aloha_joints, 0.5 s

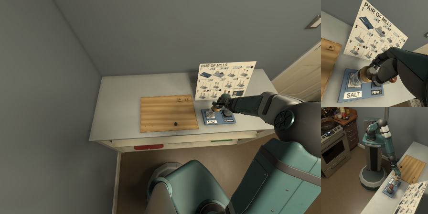R joints -40 40 108 -6 5, 494 392 182, -2 5 -100, 80 60 1, 17, tips 11 30 124, 24 62 125, 7 63 126. Torso joints 772. Base. Head 62 62. Camera -29 230 885, 22 42 -88, 88 -47 0
[-0.704, 0.705, 1.880, -0.101, 0.081, 0.18, 0.011, 0.030, 0.124, 0.024, 0.062, 0.125, 0.007, 0.063, 0.126, 0.772, 0.000, 0.000, 0.000, 1.083, 1.081]

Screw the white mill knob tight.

[-0.680, 0.702, 1.952, -0.229, 0.498, 0.02, 0.019, 0.041, 0.122, 0.023, 0.057, 0.124, 0.006, 0.056, 0.124, 0.772, 0.000, 0.000, 0.000, 1.082, 1.081]
